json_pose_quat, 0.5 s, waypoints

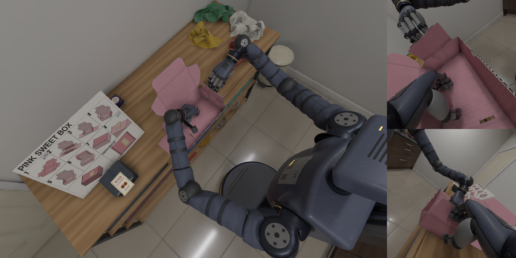R 573 -170 976, 0 35 -94, 0 94 35, 39, tips 15 19 124, 21 74 125, 4 73 125, -12 75 122, -28 77 109. L 597 20 877, 1 0 -100, -7 100 -1, 57, tips 14 -11 124, 21 -84 125, 4 -82 125, -12 -85 121, -27 -87 109. Base. Camera 311 287 1749, 26 -25 -93, -76 -65 -4
{"right": {"position": [0.573, -0.170, 0.976], "rotation": [0.002, -0.001, 0.985, 0.175], "gripper": 0.039, "thumb": [0.015, 0.019, 0.124], "index": [0.021, 0.074, 0.125], "middle": [0.004, 0.073, 0.125], "ring": [-0.012, 0.075, 0.122], "little": [-0.028, 0.077, 0.109]}, "left": {"position": [0.597, 0.020, 0.877], "rotation": [0.006, -0.037, 0.999, -0.003], "gripper": 0.057, "thumb": [0.014, -0.011, 0.124], "index": [0.021, -0.084, 0.125], "middle": [0.004, -0.082, 0.125], "ring": [-0.012, -0.085, 0.121], "little": [-0.027, -0.087, 0.109]}, "base": [0.000, 0.000, 0.000]}

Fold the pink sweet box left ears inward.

{"right": {"position": [0.576, -0.176, 0.999], "rotation": [0.002, 0.000, 0.988, 0.156], "gripper": 0.040, "middle": [0.004, 0.075, 0.125]}, "left": {"position": [0.597, 0.023, 0.859], "rotation": [0.001, -0.038, 0.999, 0.003], "gripper": 0.058, "thumb": [0.015, -0.011, 0.125], "index": [0.021, -0.083, 0.125], "middle": [0.004, -0.083, 0.125]}}
